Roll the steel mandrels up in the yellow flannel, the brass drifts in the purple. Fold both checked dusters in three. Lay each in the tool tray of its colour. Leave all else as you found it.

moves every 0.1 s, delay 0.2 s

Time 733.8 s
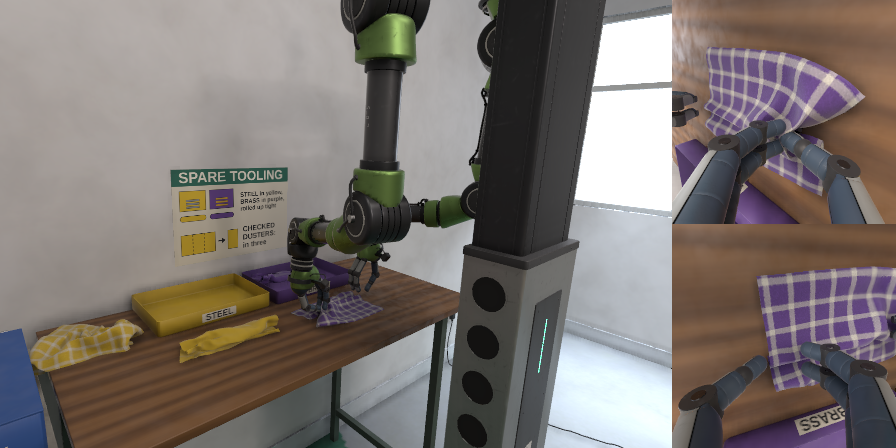C512 R524614548484598486427479435034t500474645i512525646m488525646e597535512 L492618517538584538442554439000t500505645i512493646m488494646e521535434

R493509491508499492500 L500501499505500497500
R493508492508499493500 L500501499504500497500
R494507493507499494500 L500500499503500498500
R496506494505499495500 L501500499502500498500
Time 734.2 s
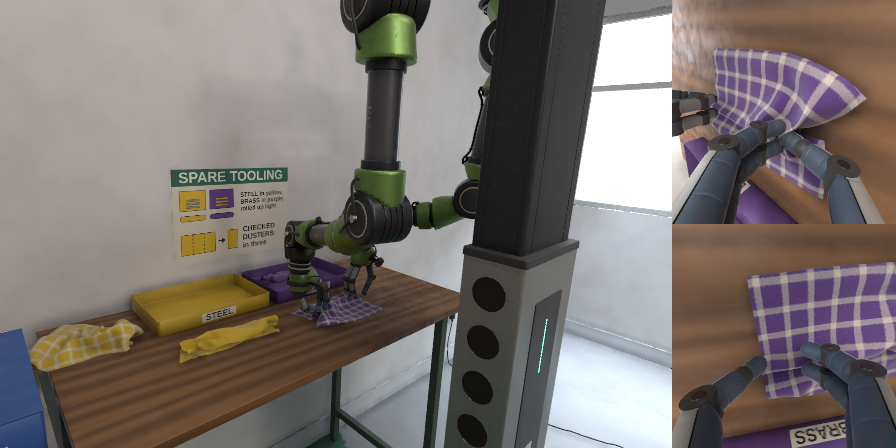C512 R522617545493600494426491433034t500474645i512525646m488525646e591535514 L492618517541581542444559441000t500505645i512493646m488494646e522535433

R498504496503499496500 L501500499502500498500
R499503498
hold
hold
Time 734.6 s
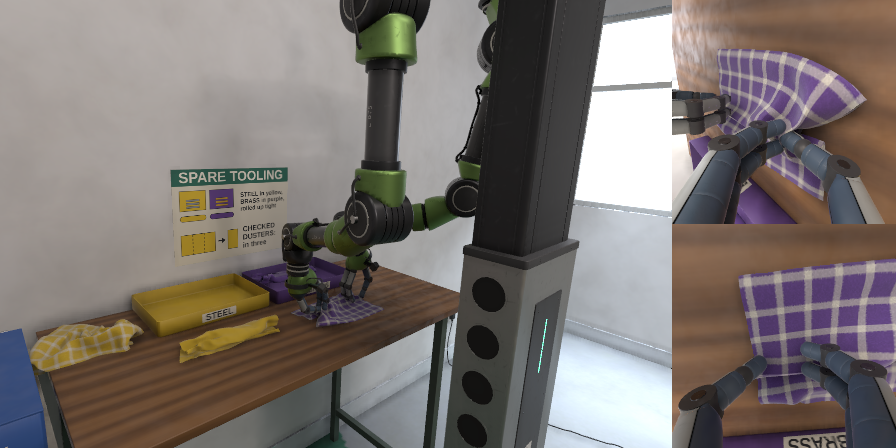C512 R520619544499600500427499432034t500474645i512525646m488525646e587534514 L492618517543579544446562443000t500505645i512493646m488494646e522535433

hold
R501499499
hold
R501500499
R501501499
R501503500
R501504500
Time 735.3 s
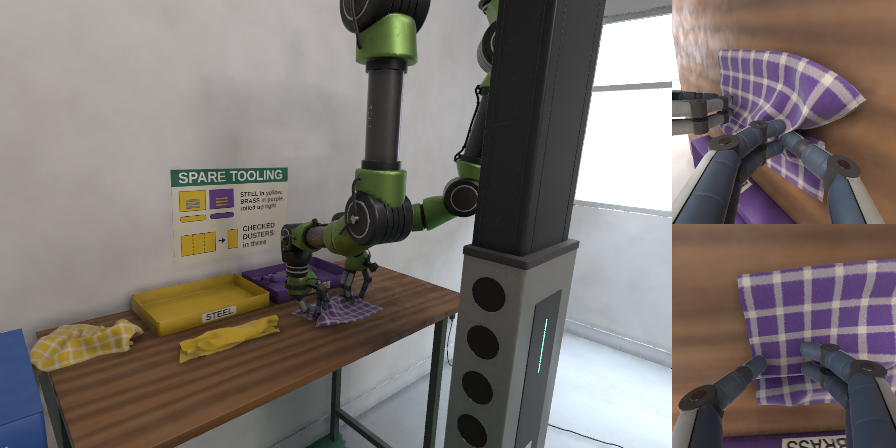C512 R520620544500600500427500432034t500474645i512525646m488525646e587534514 L492618517543578545446562443000t500505645i512493646m488494646e522535433

R501505500
R500505499
R501505499
R501504499
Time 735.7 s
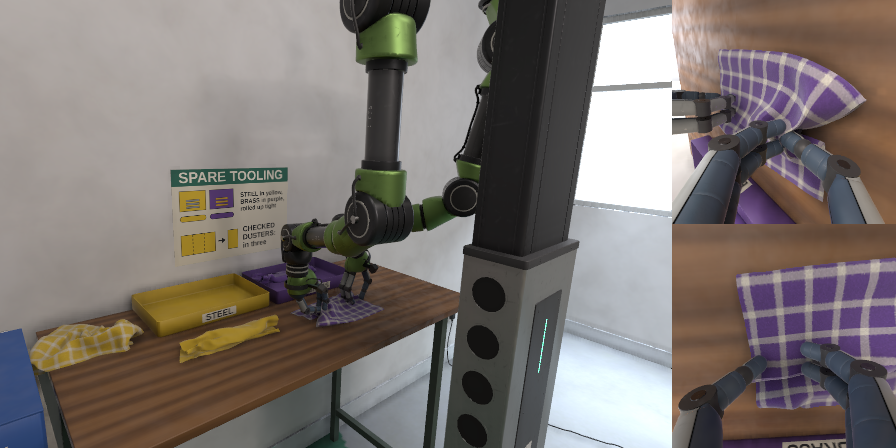C512 R520621544500600500427500432034t500474645i512525646m488525646e586534514 L492618517543578545446562443000t500505645i512493646m488494646e522535433

R501503500
Rm500501501
hold
Rm500502501
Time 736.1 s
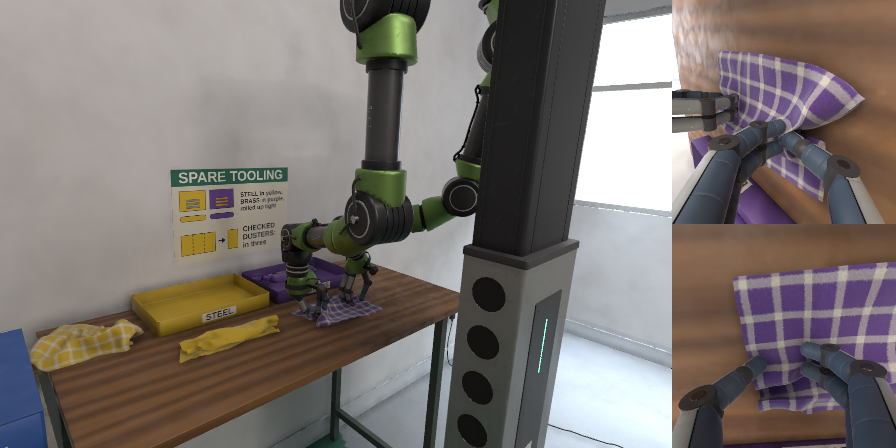C512 R520622544500600500427499432034t500474645i512525646m488524646e586534514 L492618517543578545446562443000t500505645i512493646m488494646e522535433

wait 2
R500501499t500504501i500496501m500496501 L502500501
Rt500504500
R499501498t500505500i500496500 L503499501
R499501498t500506500i500494500m500495500 L502499501
R499501498m500495500 L503499502
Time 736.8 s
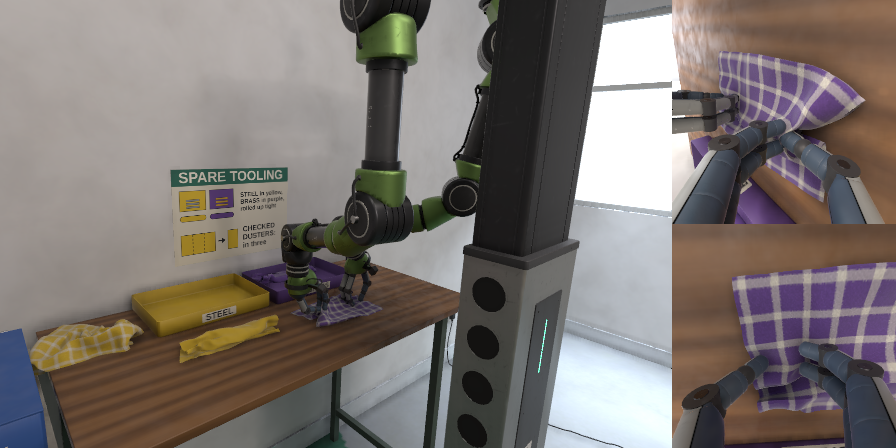C512 R520622543499600500427499432028t500477646i512523647m488522647e585534514 L493618517543578545446562443000t500505645i512493646m488494646e522535433

R499501498t500505500i500495500m500495500
R499501498t500506500i500494500m500496500 L503500502
R499501498t500506500m500496500
R500501498t500506500i500494500m500496501 L503499502
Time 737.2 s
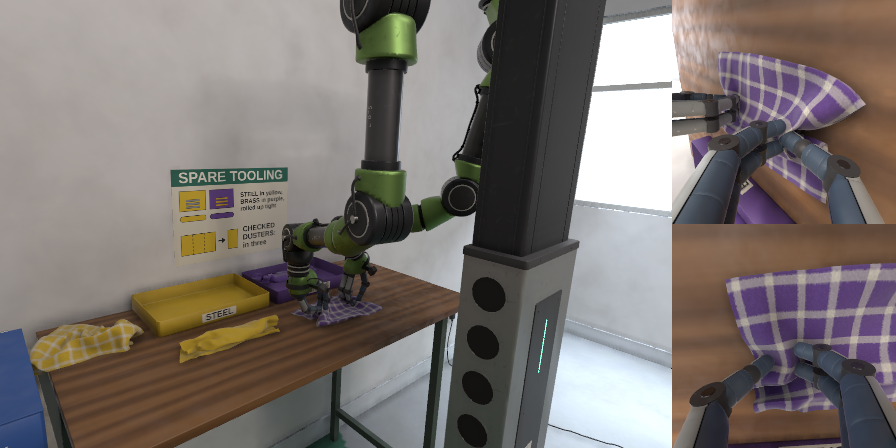C512 R519622543499600500427499432017t500482646i512517647m488517646e585534514 L493618517543578545446562443000t500505645i512493646m488494646e522535433

R500501498t500506500i500494500m500496501 L503499502
R500501498t500507499i500494499m500495500 L503499502
R499502498t500502499i500494500m500494500
R500502498i500494500m500494500
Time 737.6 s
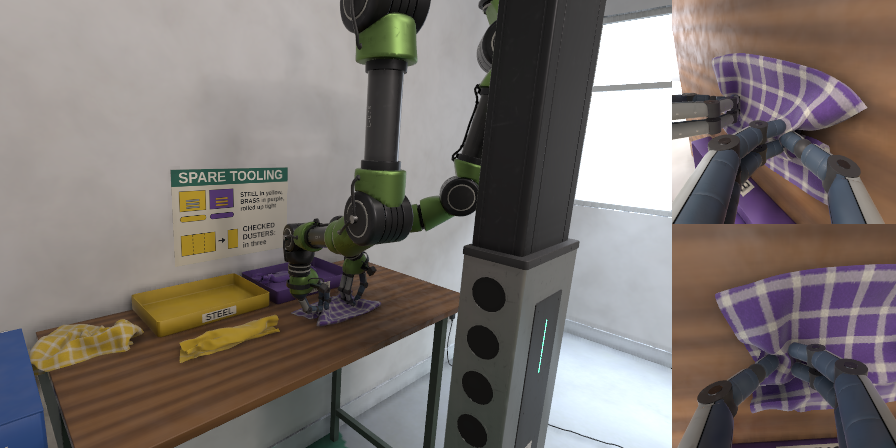C512 R518622542499600500427499432008t500487647i512511647m488514647e584534514 L494618518543578545446562443000t500505645i512493646m488494646e521535433

Ri500494500m500494500
Ri500493499m500494500 L501500500
Ri500493499m500494500
Rm500494500
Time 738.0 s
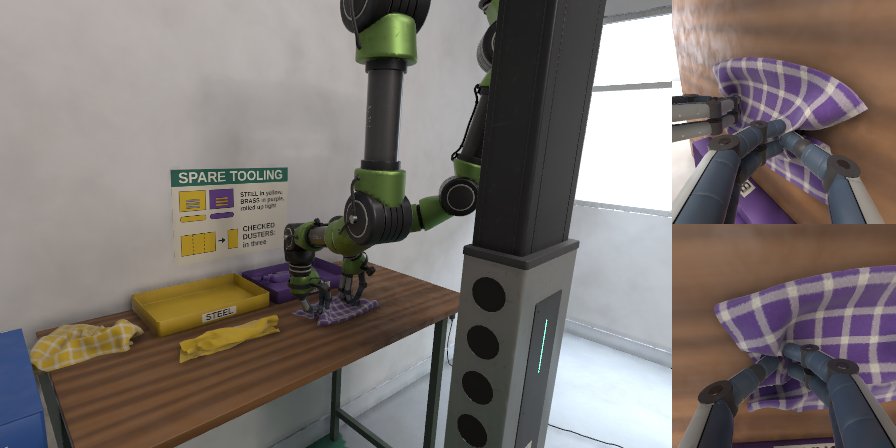C512 R518622542499600500427499432005t500486647i512507648m488509647e584534514 L494618518543578545446562443000t500505645i512493646m488494646e521535433

Ri500495499m500494499
Rt500511496i500492496m500493497 L501499500
Rt500521490i500485492m500486493
Rt500527485i500480488m500481489
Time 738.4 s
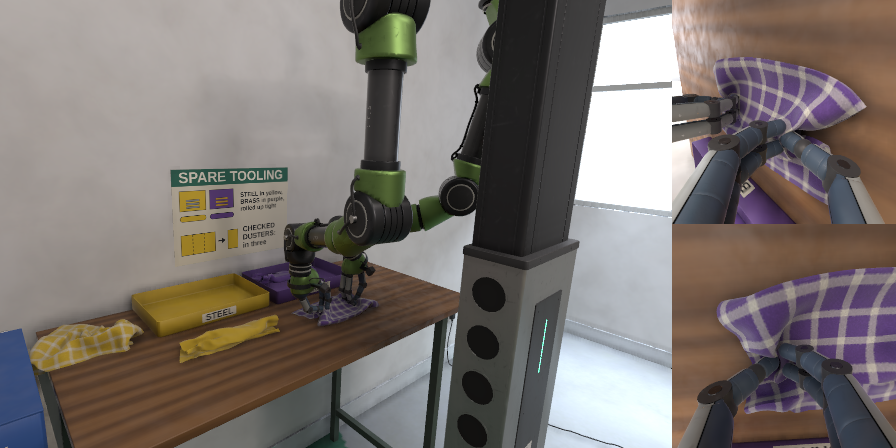C512 R518622542499600500427499432000t500486646i512503648m488504647e584534514 L494618518543578545446562443000t500505645i512493646m488494646e521535433

hold
R502501500
Ri500482490
hold
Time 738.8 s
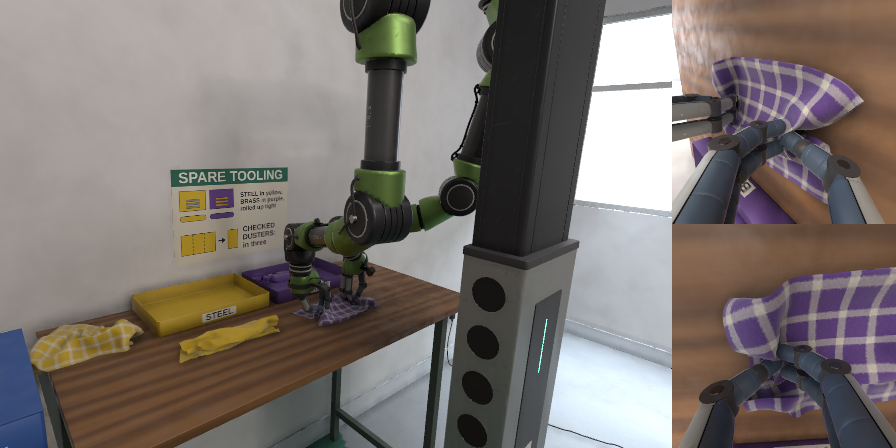C512 R518622542500600500427500432000t500490645i512501646m488502646e584534514 L494618518543578545446562443000t500505645i512493646m488494646e521535433

R502500500 L501499500499500501500
R502499500499501501500 L501499500499500502500
R503497500497501503500 L501497500497501503500
R503495501495501505500 L501496500496501504500
R503492501494501506500 L501495500494502505500
R502490501494501507500 L501494501494502506500
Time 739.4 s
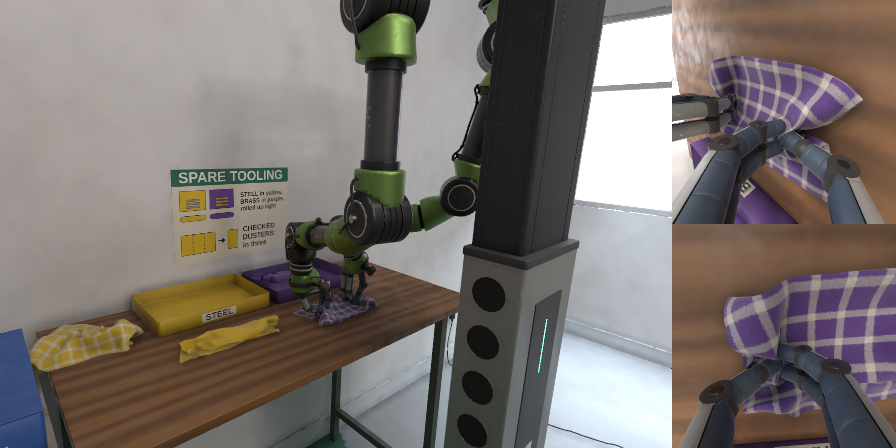C512 R518621542497600497426496432000t500490644i512501646m488502646e586534514 L494618518541581542444559442000t500505645i512493646m488494646e521535433

R503489501494501507500 L500493501494502506500
R503489501493501507500 L500493501494502506500
R503489501493501507500 L500493500494502506500
R503489501493501507500 L501493500494503506500
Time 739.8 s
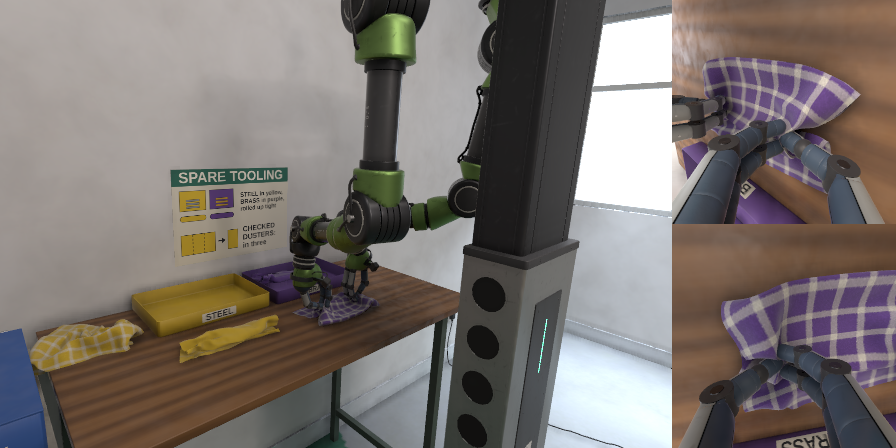C512 R519618542489599489426485434000t500490644i512501646m488502646e591535513 L494616519536586535439550439000t500505645i512493646m488494646e520535434

R503488501494500507500 L500492500494503507500
R504488501494500507500 L501491500494503506500
R503488501494500507500 L500491500494502506500
R503489501494500506500 L501492500495502505500
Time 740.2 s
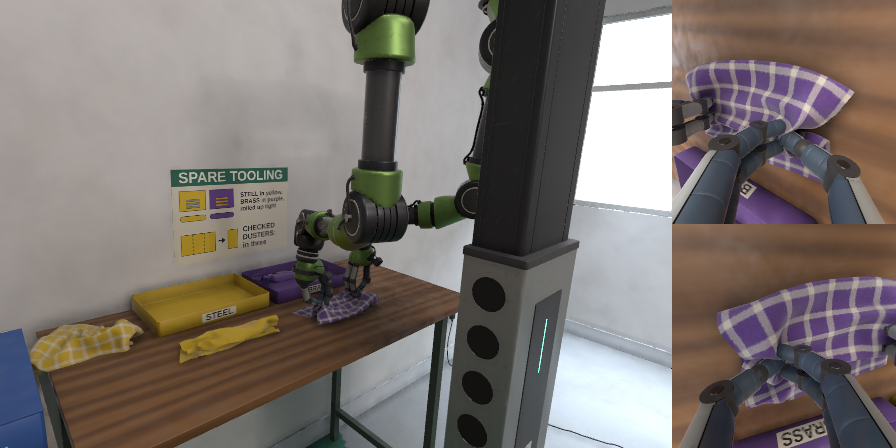C512 R519614542481597483428474436000t500490644i512501646m488502646e596535513 L494613519531591528433542438000t500505645i512493646m488494646e520535435

R502491501495500506500 L500493500495501505500
R502493501 L501494500
R502495500498500503500 L500496500498501502500
L500497499499501501500
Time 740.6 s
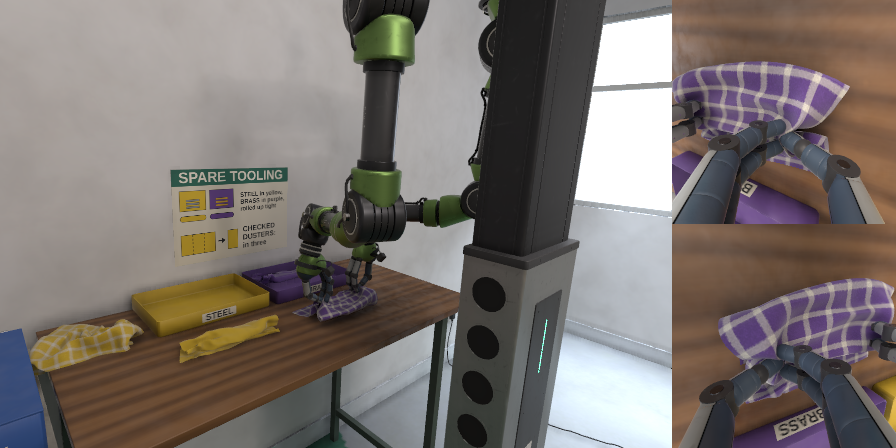C512 R520612543476594478429467437000t500490644i512501646m488502646e599535512 L494612519527593524431536437000t500505645i512493646m488494646e519535437

hold
L501499499
hold
hold
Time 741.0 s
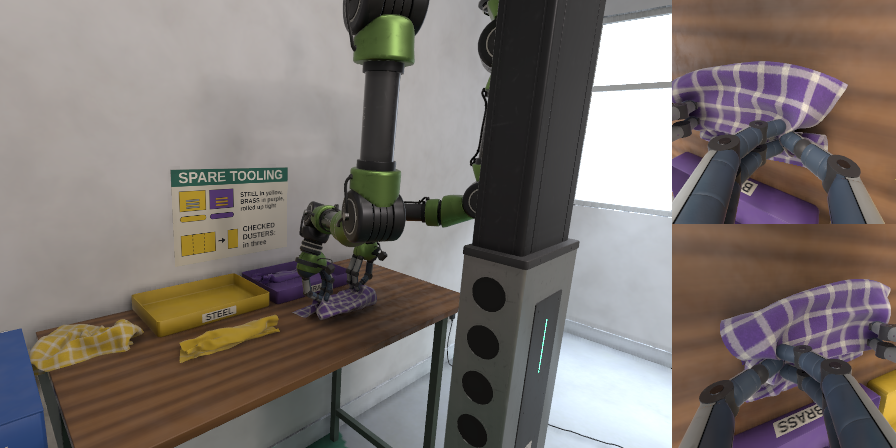C512 R520611543474594477430466438000t500490644i512501646m488502646e600535511 L494611519526594523430535437000t500505645i512493646m488494646e519535437

hold
R501496500 L501496500
R502491500500500499500 L501491500499500500500
R502484502499500499500 L501484501
R503479503499500498500 L501479502498500500500
R503477504 L501476503t500476485
R503476505 L502475503
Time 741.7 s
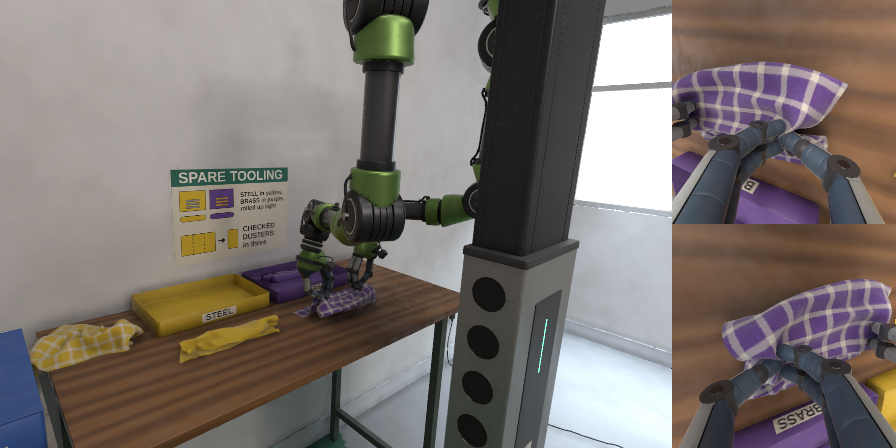C512 R520607543475594477429466438000t500490644i512501646m488502646e600535511 L494607519526594522430534437000t500505645i512493646m488494646e519535437

R503476505501499501500 L502476503501500500500
R504476506502499503500 L502477504503500501500
R503477507503499504500 L501478505505501502500
R503478508503500505500 L501478507506501503500
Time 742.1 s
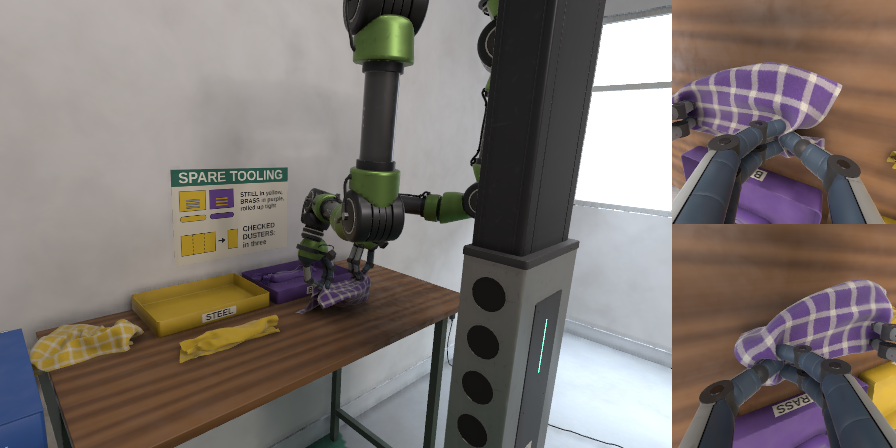C512 R521601545475594477430466438000t500490644i512501646m488502646e601535511 L494600520526594522430534437000t500505645i512493646m488494646e519535437

R501478510504500505500 L500478509506501504500
R500479512505500505500 L499478511505500504500
R499479514505500505500 L498479513505500505500
R498480515506500505500 L497480515505500505500
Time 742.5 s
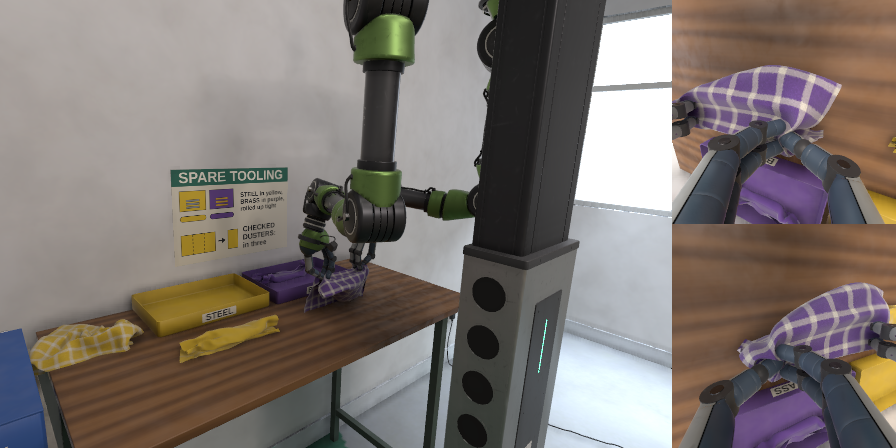C512 R521593548470593481432465436000t500490644i512501646m488502646e603535510 L494593523523593528428535440000t500505645i512493646m488494646e520535436

R498482515506500504500 L497482515505500505500
R498484513505500504500 L497484514504500505500
R498488511504500503500 L498488511503499504500
R498491508503500502500 L499491507502499503500
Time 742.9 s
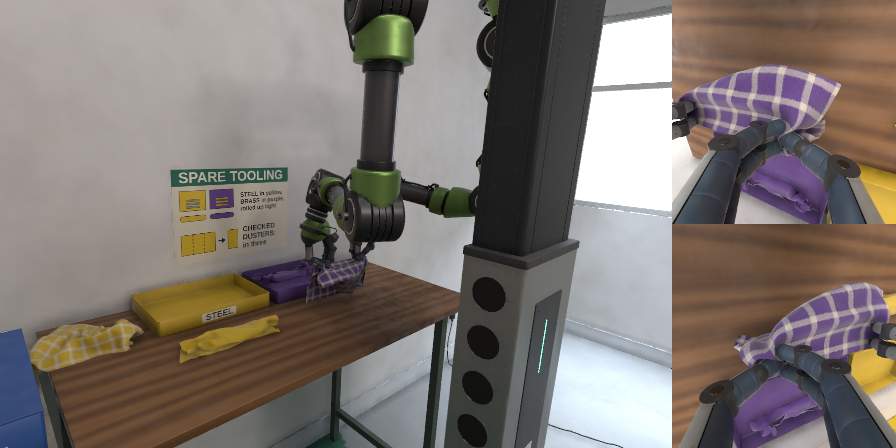C512 R520588553466593486433466434000t500490644i512501646m488502646e604535509 L493587528518593532427535441000t500505645i512493646m488494646e519535437

R499495505 L499495504
R500497502502500501500 L500497501501500501500
hold
hold
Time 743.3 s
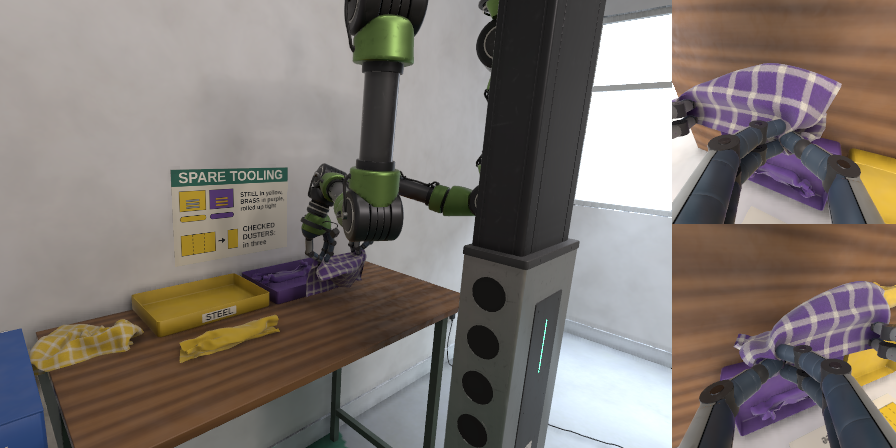C512 R520585555464593488434466433000t500490644i512501646m488502646e604535509 L493585531515593535426534441000t500505645i512493646m488494646e519535438

hold
hold
hold
hold
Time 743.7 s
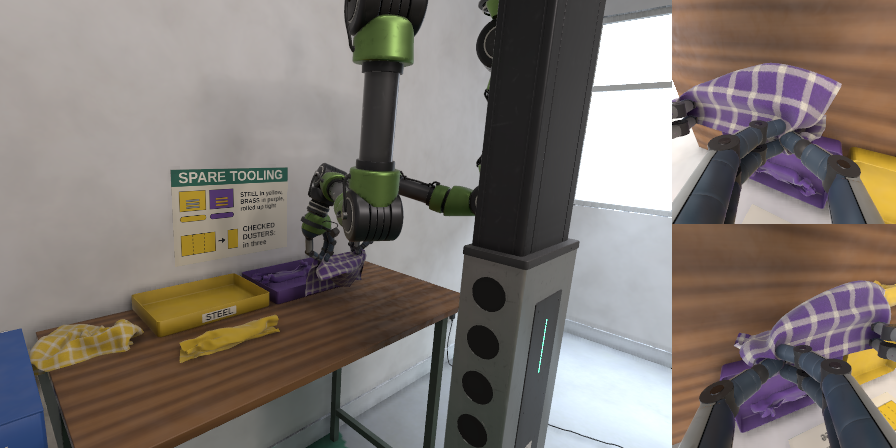C512 R520585556464593489434466433000t500490644i512501646m488502646e604535509 L493585531515592535426534442000t500505645i512493646m488494646e519535438

hold
hold
R503504498499500499500 L502504497
R505508495 L504508495499500499500
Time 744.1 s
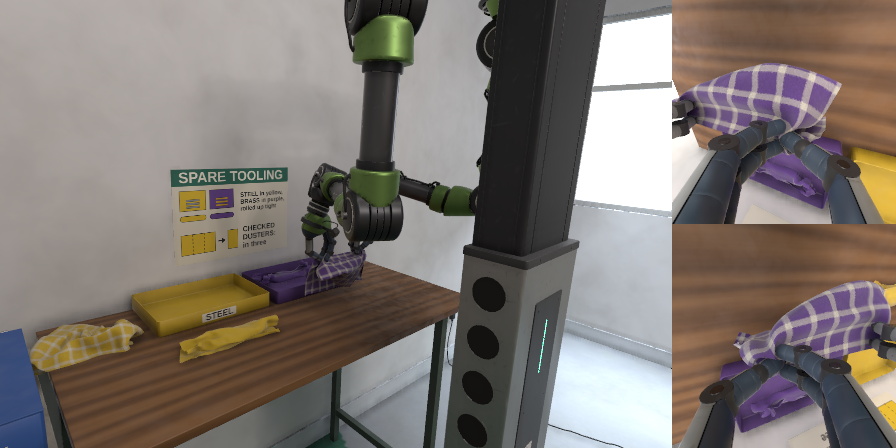C512 R520585556464593489434466433000t500490644i512501646m488502646e604535509 L493585531515592535426534442000t500505645i512493646m488494646e519535438

R508514492498500498500 L508514491498500498500
R511517488497500497500 L511517488497500497500
R515517484496500496500 L515517484496500497500
R518515481496500496500 L517515481495500496500
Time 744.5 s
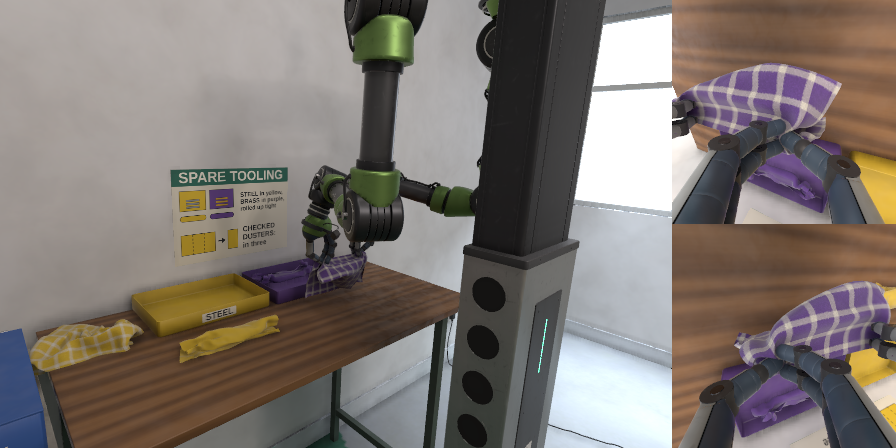C512 R521588554465593488434466433000t500490644i512501646m488502646e605535508 L494588529516593534427534441000t500505645i512493646m488494646e519535437

R519514480495500496500 L518513480495501496500
R519514480496500496500 L519514479495501496500
R518515481496500496500 L518515480496500496500
R518517481496500496500 L517517481497500496500
